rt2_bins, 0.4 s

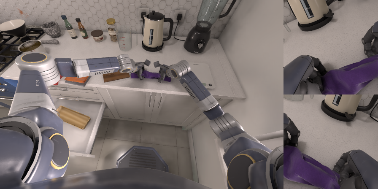R 591 -59 431, 1 30 -95, 100 -4 0, 15, tips 17 25 106, 17 68 107, 6 43 70, -10 41 62, -21 39 56. L 595 45 434, -1 -30 -95, -100 5 0, 16, tips 17 -25 106, 18 -68 107, 6 -44 69, -10 -40 62, -21 -39 56. Base. Head 6 57. Camera 104 7 972, 54 5 -84, 10 -100 0

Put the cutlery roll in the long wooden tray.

0 128 129 128 128 128 128 223 128 130 128 128 126 128 128 129 126 128 129 126 128 129 127 128 128 128 128 128 128 255 128 127 128 128 130 128 128 128 124 128 128 125 129 127 126 128 128 128 128 128
